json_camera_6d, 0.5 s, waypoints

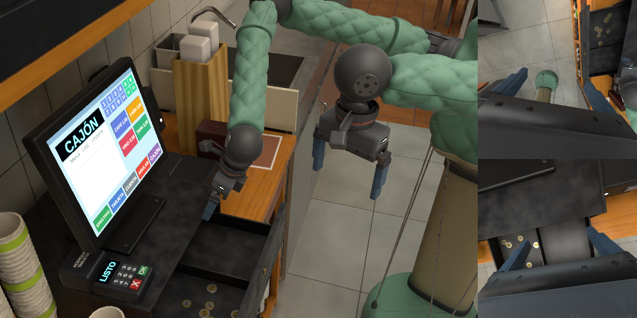R -61 105 1242, -35 67 66, 31 -58 75, 110. L 193 33 872, 1 80 60, -74 -40 54, 110. Camera 1035, -1 -80 -60
{"right": {"position": [-0.061, 0.105, 1.242], "rotation": [-0.881, -0.472, 0.006, 0.314, -0.577, 0.754], "gripper": 0.110}, "left": {"position": [0.193, 0.033, 0.872], "rotation": [-0.675, 0.452, -0.584, -0.738, -0.401, 0.542], "gripper": 0.110}}

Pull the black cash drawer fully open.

{"right": {"position": [0.033, 0.172, 1.262], "rotation": [-0.946, -0.253, 0.203, 0.316, -0.576, 0.754], "gripper": 0.110}, "left": {"position": [0.195, 0.032, 0.871], "rotation": [-0.674, 0.452, -0.584, -0.739, -0.401, 0.542], "gripper": 0.110}}
